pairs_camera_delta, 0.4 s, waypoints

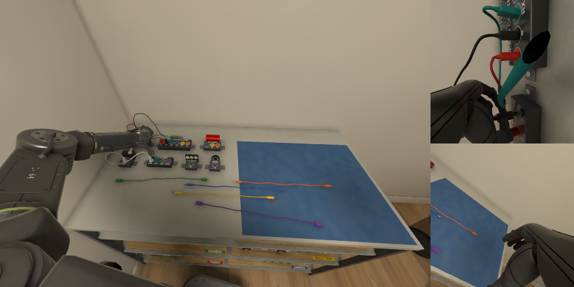R 475 141 296, 0 69 72, 23 -70 67, 81, tips 13 -10 103, 18 89 104, 3 90 105, -11 90 102, -24 88 86. L -371 -25 830, -65 28 70, -39 67 -63, 1, tips 14 -29 90, 18 -47 92, 5 -37 53, -8 -36 47, -18 -35 43. Base. Head 13 46. Camera 621, 0 -70 -72

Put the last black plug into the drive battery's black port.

R: position x=+0 y=+0 z=+0 thumb thumb_x=+0 thumb_y=+0 thumb_z=+0 index index_x=+0 index_y=+0 index_z=+0 ring ring_x=+0 ring_y=+0 ring_z=+0 | L: position x=+1 y=+4 z=+2 rotation rx=+1.0 ry=-0.7 rz=+0.7 grip=-1 thumb thumb_x=+2 thumb_y=-11 thumb_z=-5 index index_x=+0 index_y=+12 index_z=-7 middle middle_x=+0 middle_y=+0 middle_z=+0 ring ring_x=+0 ring_y=+0 ring_z=+0 little little_x=+0 little_y=+0 little_z=+0 | base forward=+0 left=+0 turn_left=+0.0
